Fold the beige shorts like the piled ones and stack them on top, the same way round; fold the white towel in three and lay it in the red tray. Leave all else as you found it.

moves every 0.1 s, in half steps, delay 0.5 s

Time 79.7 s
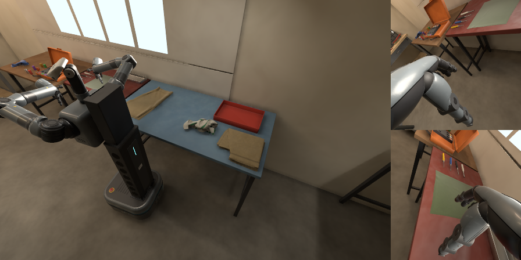C544 R270711626501600500437500578096t517487622i529606624m506607625r482607621e370646574 L223711538500600500555499417096t517513622i529395624m506393625r482393621e248645429

B500500467
B500500462
R503498499500502500500 L502498501 B500500457
R502500501 B500500451
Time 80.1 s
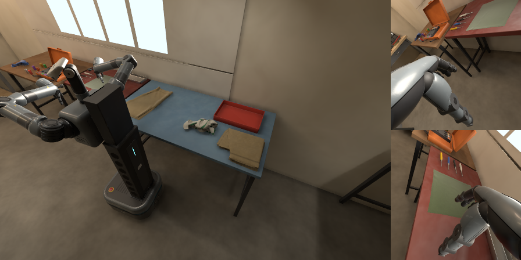C544 R274710627500600501439500579096t517487622i529606624m506607625r482607621e372646574 L225710541500600500554500416096t517513622i529395624m506393625r482393621e247645431

L502500501 B500500447
B500500442
B500500438
B500500433
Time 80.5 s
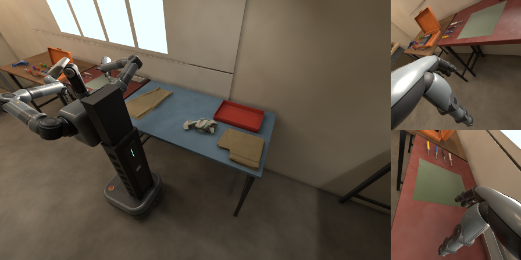C544 R291710634500600500447500585096t517487622i529606624m506607625r482607621e384645571 L235710553500600500545500411096t517513622i529395624m506393625r482393621e246645441

B500500430
R503500499 B500500426
B500500423
B500500420
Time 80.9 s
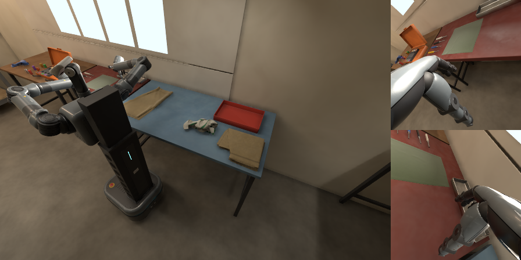C544 R322710642500600500462500592096t517487622i529606624m506607625r482607621e403645565 L253710570500600500531500405096t517513622i529395624m506393625r482393621e246645458

L502498501 B500500419
B500500417
B500500416
B500500415
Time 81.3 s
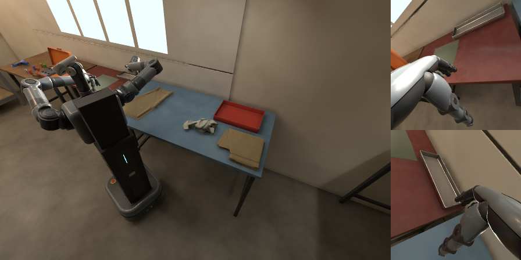C544 R363710644500600500482500598096t517487622i529606624m506607625r482607621e426645551 L281710589500600500510500400096t517513622i529395624m506393625r482393621e250645481

B500500415
B500500415
B500500416
B500500417
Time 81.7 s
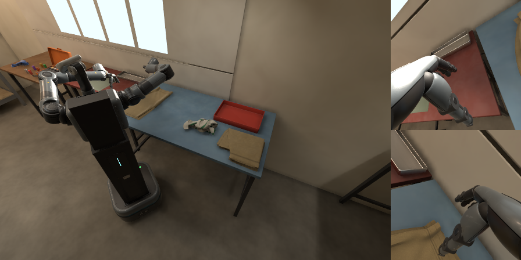C544 R411710635500600500507500600096t517487622i529606624m506607625r482607621e449645530 L317710602500600500485500401096t517513622i529395624m506393625r482393621e261645505

B500500419
B500500420
B500500424
L498500499 B500500427
